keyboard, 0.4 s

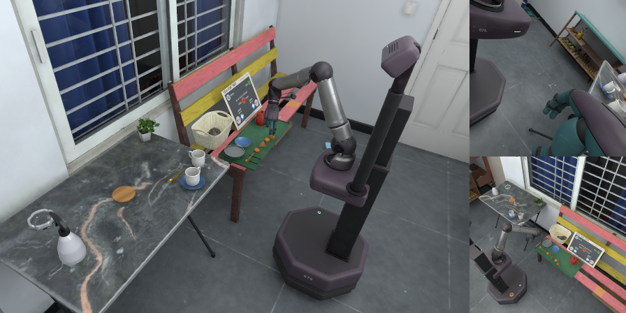R 269 959 1478, 0 100 0, -14 0 -99, 52, tips 15 13 125, 24 80 126, 6 80 126, -10 40 66, -21 39 60. Base. Camera 1771, 4 62 79, 100 -7 0

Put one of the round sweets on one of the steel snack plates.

> d7 f36 w52 e16 x2 thumb 0 -4 1 index 0 2 0 middle 0 2 0 ring 0 0 1 little 0 0 1
